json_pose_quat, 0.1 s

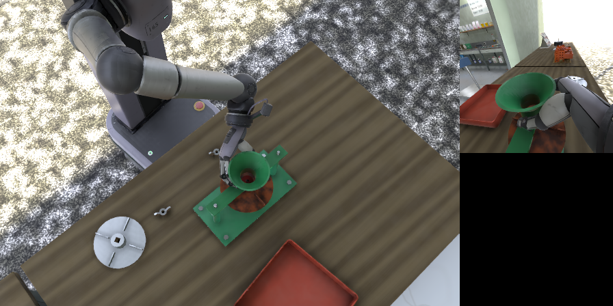R 572 -160 166, 81 -17 -56, -20 -98 0, 54, tips 12 6 105, 20 73 106, 5 73 105, -8 33 55. Base. Camera 766 -439 1139, -25 28 -93, 74 67 0
{"arm": {"position": [0.572, -0.160, 0.166], "rotation": [0.049, 0.878, -0.089, 0.467], "gripper": 0.054, "thumb": [0.012, 0.006, 0.105], "index": [0.020, 0.073, 0.106], "middle": [0.005, 0.073, 0.105], "ring": [-0.008, 0.033, 0.055]}, "base": [0.000, 0.000, 0.000]}

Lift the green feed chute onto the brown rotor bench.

{"arm": {"gripper": 0.040, "thumb": [0.013, 0.017, 0.104], "index": [0.020, 0.068, 0.106], "middle": [0.005, 0.067, 0.104], "ring": [-0.008, 0.033, 0.052]}}
